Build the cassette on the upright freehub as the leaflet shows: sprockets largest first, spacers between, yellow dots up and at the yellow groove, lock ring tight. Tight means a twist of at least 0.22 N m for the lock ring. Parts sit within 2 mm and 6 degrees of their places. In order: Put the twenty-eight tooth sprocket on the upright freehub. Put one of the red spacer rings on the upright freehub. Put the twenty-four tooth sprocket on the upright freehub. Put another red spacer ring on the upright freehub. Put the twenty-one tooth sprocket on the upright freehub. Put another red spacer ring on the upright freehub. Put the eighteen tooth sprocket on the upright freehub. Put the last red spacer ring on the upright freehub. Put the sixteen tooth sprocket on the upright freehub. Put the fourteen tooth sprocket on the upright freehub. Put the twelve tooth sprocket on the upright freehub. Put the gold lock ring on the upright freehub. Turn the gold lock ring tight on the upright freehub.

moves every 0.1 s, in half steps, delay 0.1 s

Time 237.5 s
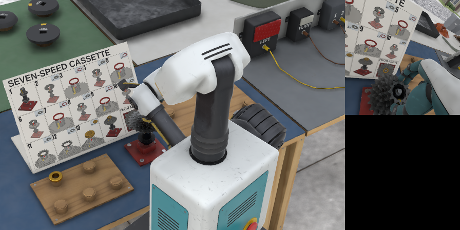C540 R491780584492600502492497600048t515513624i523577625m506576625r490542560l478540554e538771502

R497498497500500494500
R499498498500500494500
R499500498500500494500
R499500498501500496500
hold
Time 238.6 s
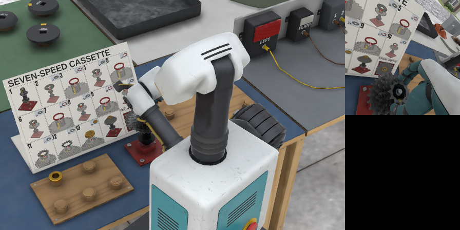C540 R491780584498600502491497600048t515513624i523577625m506576625r490542560l478540554e535771501

hold
hold
hold
R501494498500500508500
R504494499498500515500
R506494498
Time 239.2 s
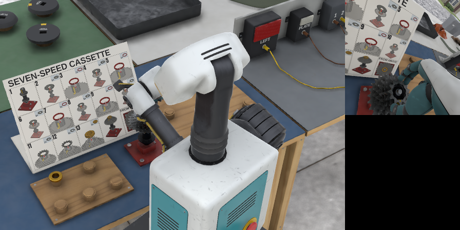C540 R491779584496600502491497600048t515513624i523577625m506576625r490542560l478540554e535771501

R504494499500500506500
R499496496501500502500
hold
hold
hold
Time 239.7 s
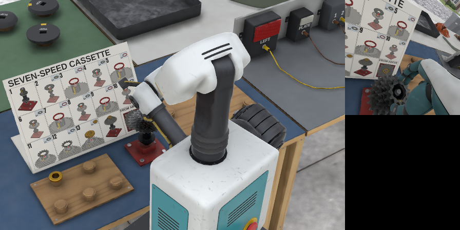C540 R491779584491600502492498600048t515513624i523577625m506576625r490542560l478540554e539771502

R501498498
R501500498
Rt499506500i501498500m500498500
R500498500
R499498498
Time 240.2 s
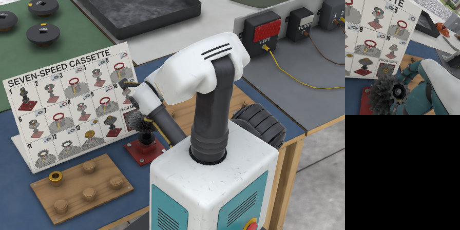C540 R491779584491600502492498600048t514514624i524577626m506577625r490542560l478540554e539771502

hold
R499498496
hold
R498498499
R497498497499500498500t502505499
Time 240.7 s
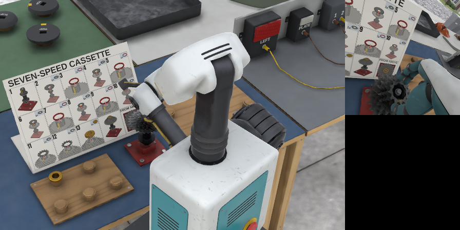C540 R491780584491600502492498600048t514514625i525577626m506577625r490542560l478540554e539771502

R497498497501500496500
R497498497500500494500
R497498497500500494500
R497498497502500493500
R498498499502500493500
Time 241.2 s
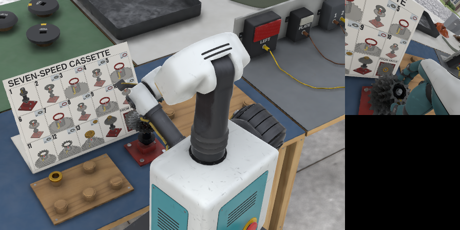C540 R491780584495600502492498600048t515514624i525577626m506577625r490542560l478540554e537771502

R498498499500500494500
hold
hold
hold
R499494498
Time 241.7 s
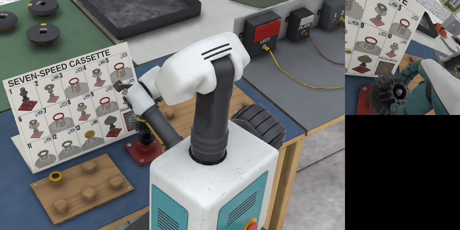C540 R491780584498600502491498600048t515514624i525577626m506577625r490542560l478540554e535771501

R499492496
hold
R499494496
hold
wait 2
R503494497502500508500
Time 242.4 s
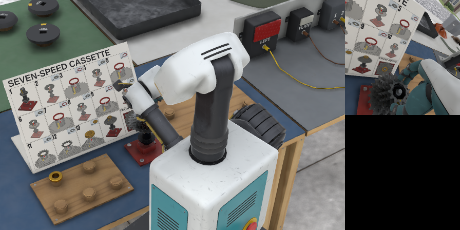C540 R491779584498600502491498600048t515514624i525577626m506577625r490542560l478540554e534770502

R505494496504502513500
R505496496503502512500
R503496497
R501496498501500502500i499497499
hold
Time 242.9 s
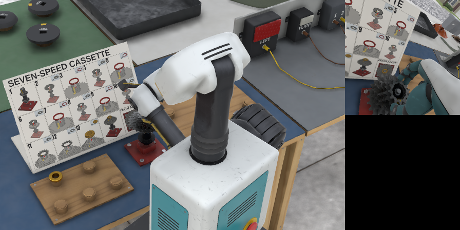C540 R491779584491600504493496600048t515514624i525577626m506577625r490542560l478540554e539771501

hold
hold
R499498498501500502500
R499500498
hold
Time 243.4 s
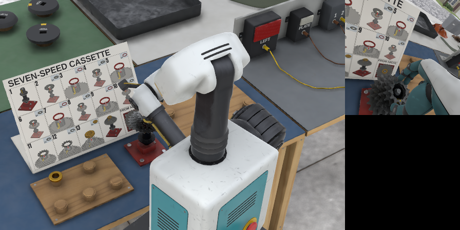C540 R491779584491599504493495600048t515514624i524577625m506577625r490542560l478540554e539772501

hold
R499498496502500499500
hold
hold
R498498499
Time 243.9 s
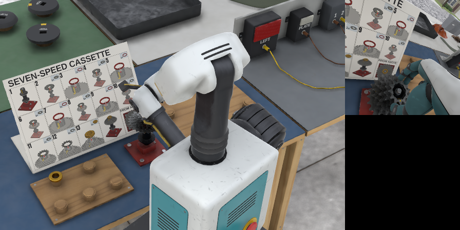C540 R491780584490599505493495600048t515514624i524577625m506577625r490542560l478540554e539772501

R498498499499500498500
R498498499501500496500
R497498497500500494500
R497498497500500494500
R497498497500500494500
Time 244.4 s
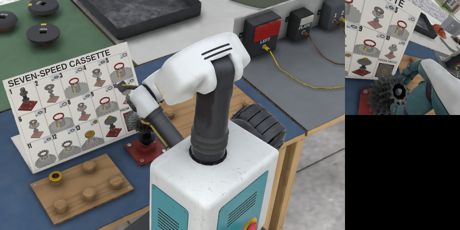C540 R491780584493600505492495600048t515514624i524577625m506577625r490542560l478540554e538772500

R499500498500500494500
R499500498500500494500
hold
hold
R499498498
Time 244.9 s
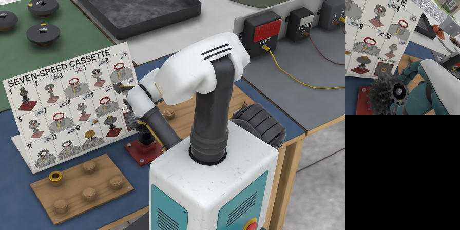C540 R491780584498600505492495600048t515514624i524577625m506576625r490542560l478540554e535771500

R499494498
hold
R499492498
hold
R499492496502500499500
hold
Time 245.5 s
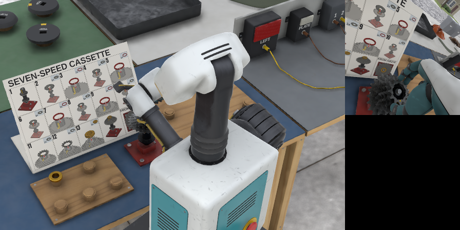C540 R491779584498600505492495600048t515514624i524577625m506577625r490542560l478540554e535771500

hold
hold
R502496499499498504500
R502496499496498507500
hold
hold
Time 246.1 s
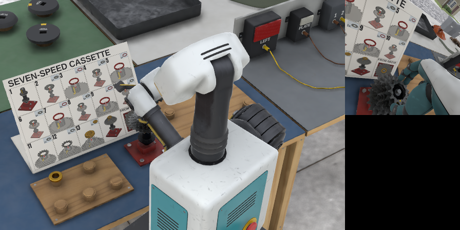C540 R491779584496600504492495600048t515514624i524577625m506577625r490542560l478540554e536771501

hold
R499496496501500502500
R501498496
R501500498
hold
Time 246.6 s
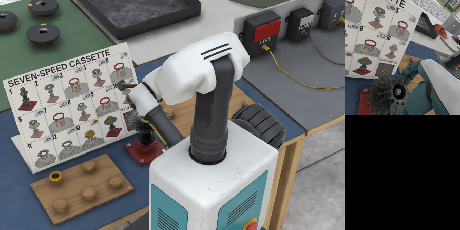C540 R491779584494600503491496600048t515514624i524577625m506577625r490542560l478540554e537771501

hold
R499498498
hold
Rt499505500i499498500m500497499
R499498496
R497498497501500498500
R497498497501500496500
